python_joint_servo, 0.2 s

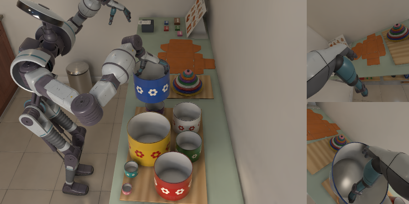R joints 116 44 -77 115 75 -84 52, 666 -66 346, -10 -3 -99, 94 33 -10, 119, tips 20 -21 145, 29 160 130, 6 152 137. L joints 1 65 64 135 71 -109 37, 404 555 369, 0 0 -100, -92 -38 0, 119, tips 21 14 152, 30 -130 154, 6 -130 154. Torso joints 492. Base. Camera 796 -1473 1373, -6 75 -66, 100 6 -2
right.servo_j([2.023, 0.761, -1.349, 2.005, 1.311, -1.460, 0.910])
right.gripper.move(0.119)
right.move_thumb(0.020, -0.021, 0.145)
right.move_index(0.029, 0.160, 0.130)
right.move_middle(0.006, 0.152, 0.137)
left.servo_j([0.018, 1.137, 1.116, 2.349, 1.241, -1.896, 0.642])
left.gripper.move(0.119)
left.move_thumb(0.021, 0.014, 0.152)
left.move_index(0.030, -0.130, 0.154)
left.move_middle(0.006, -0.130, 0.154)
torso.move(0.492)
base.move(0.000, 0.000, 0.000)

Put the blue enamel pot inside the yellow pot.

right.servo_j([2.038, 0.847, -1.328, 2.010, 1.341, -1.487, 0.874])
right.move_thumb(0.035, -0.069, 0.098)
right.move_index(0.030, 0.169, 0.123)
right.move_middle(0.002, 0.190, 0.106)
left.servo_j([0.015, 1.134, 1.115, 2.350, 1.237, -1.897, 0.639])
torso.move(0.493)
